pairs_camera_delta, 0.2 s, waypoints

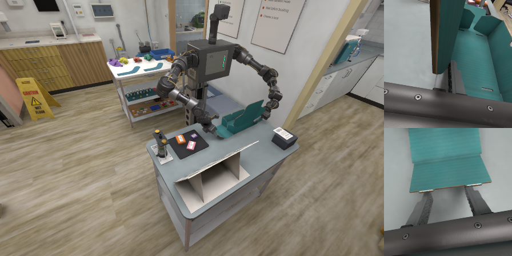R 152 35 1178, 39 49 78, 62 49 -62, 58. L 497 -59 1279, -77 62 -14, -57 -58 59, 2. Base. Camera 1659, 4 -75 -66

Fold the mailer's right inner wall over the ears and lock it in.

R: position x=+17 y=-27 z=-10 rotation rx=-6.7 ry=-6.0 rz=-6.7 grip=-1 | L: position x=-6 y=+3 z=+0 rotation rx=-1.5 ry=-0.6 rz=-0.2 grip=-2 | base forward=+0 left=+0 turn_left=+0.0
